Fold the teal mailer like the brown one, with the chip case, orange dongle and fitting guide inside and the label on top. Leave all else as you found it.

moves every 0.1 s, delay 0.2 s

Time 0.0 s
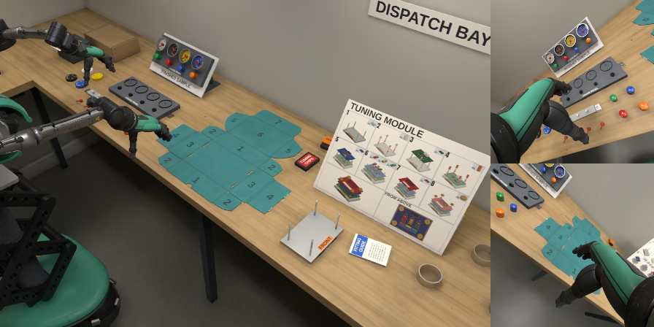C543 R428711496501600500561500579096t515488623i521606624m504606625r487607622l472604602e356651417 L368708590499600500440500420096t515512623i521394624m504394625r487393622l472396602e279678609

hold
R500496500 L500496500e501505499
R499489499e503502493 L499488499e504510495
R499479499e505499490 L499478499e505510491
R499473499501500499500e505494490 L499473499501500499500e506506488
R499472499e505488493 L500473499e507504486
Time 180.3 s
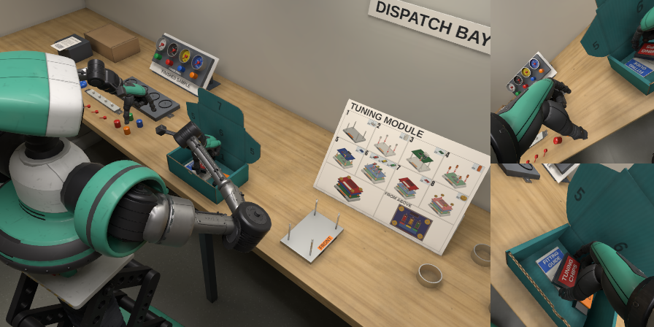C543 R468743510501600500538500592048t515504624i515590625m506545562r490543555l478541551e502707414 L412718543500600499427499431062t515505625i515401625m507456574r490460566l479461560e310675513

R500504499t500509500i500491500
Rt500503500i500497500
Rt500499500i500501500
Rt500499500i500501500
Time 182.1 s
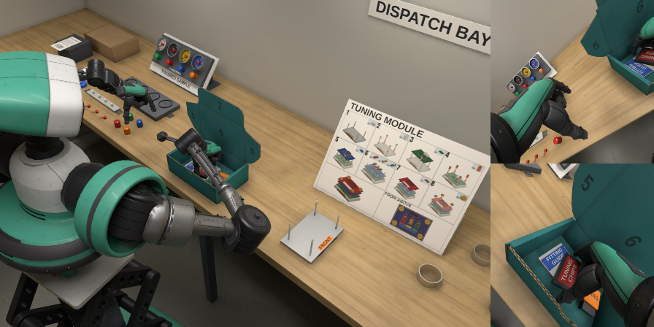C543 R468744510501600500538500592064t515493624i515601625m506543574r490540566l478539558e502707414 L412718543500600499427499431061t515505625i515401625m507456574r490460566l479461560e310675513

R504455493l501500501
R512458477
R521466461t500503500i500495500e520480467
R530472451500502500500t500509500i500490500e523477451
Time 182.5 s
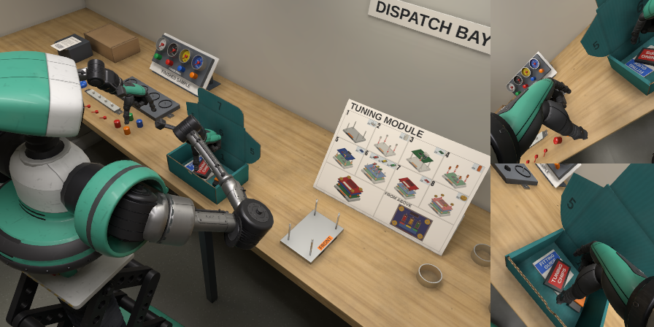C543 R469728508501600500538499592064t515493624i515601625m506543574r490540566l479539560e505702413 L412718543500600499427499431061t515505625i515401625m507456574r490460566l479461560e310675513

R536473450500504500500t500512500i500487500
R543473455499508500500t500512500i500487500
R547472463499511500500t500512500i500486500
R541476472499511501500t500512500i500487500
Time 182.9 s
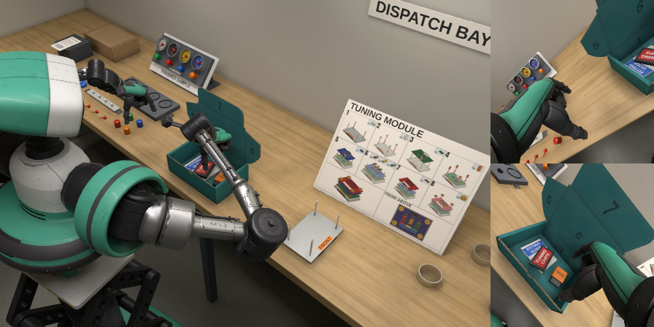C543 R483715487501600501543499590046t515504624i516587625m506543574r490540566l479539560e513692393 L412718543500600499427499431062t515505625i515401625m507456574r490460566l479461560e310675513

R530482479499508501500t500511500i500488500
R517490489499505500500t500510500i500494500
Rt500509500i500496500
R501500500t500498500i500499500
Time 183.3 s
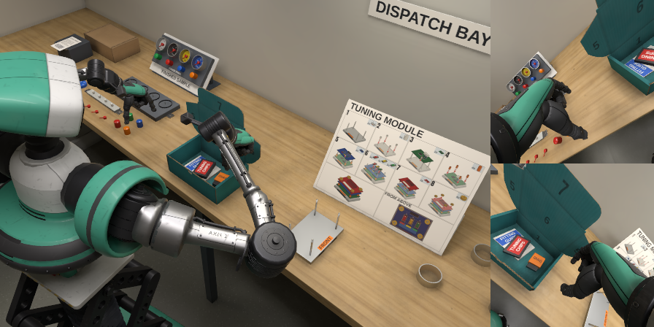C543 R496708478500600500553500585027t515516625i516573625m506543574r490540566l479539560e514684381 L412718543500600499427499431061t515505625i515401625m507456574r490460566l479461560e310675513

Rt500502499i500493499m500500499r500500499l500500499
Rt500503500i500497500m500500501r500500501l500500499
Ri500499500m500501500r499500500
Rt500508499i500496499m500500498r500500498l500500499
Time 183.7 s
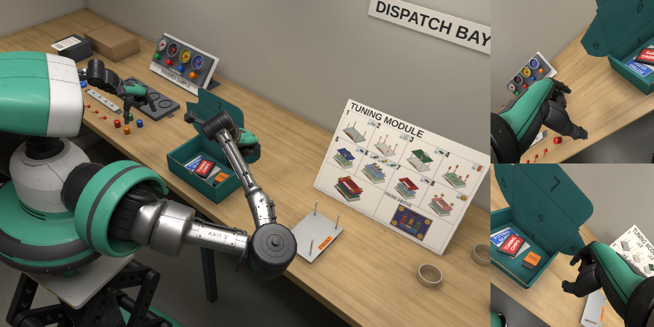C543 R496708478501600500554500584021t515520624i516569625m506543573r490540566l479539559e514684381 L412718543500600499427499431061t515505625i515401625m507456574r490460566l479461560e310675513

Rt499501500i499500500m500500501r500501500l500500501 B496501495
Rt500502500i500498500m500500501 B484505481
Rt500498501i500502501r500500501 B469511462
Rt500499500 B457515447
